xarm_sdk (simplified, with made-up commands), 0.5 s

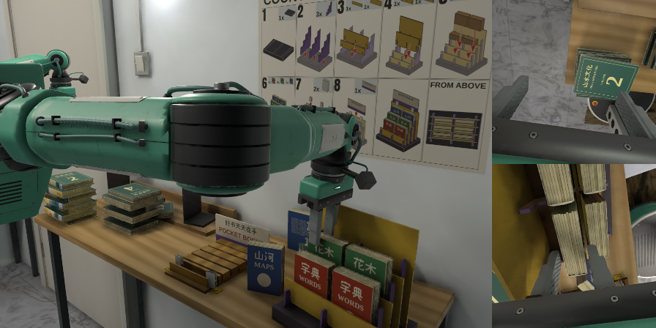R 489 -545 958, 0 7 -100, -100 8 0, 34. L 442 490 1096, 1 0 -100, 0 -100 0, 110. Base. Camera -147 -945 1283, 70 67 -24, 69 -73 -1
right.set_servo_cartesian([489.5, -545.5, 958.3, 179.9, 4.2, -94.7])
right.set_gripper_position(263)
left.set_servo_cartesian([442.5, 490.0, 1096.0, 180.0, -0.5, 0.0])
left.set_gripper_position(850)
base.move(0.0, 0.0, 0.0)

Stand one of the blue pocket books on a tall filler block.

right.set_servo_cartesian([490.5, -546.0, 1029.0, 179.9, 4.2, -94.7])
left.set_servo_cartesian([442.3, 490.2, 1095.9, 180.0, -0.5, 0.0])
base.move(0.1, -0.1, 0.0)
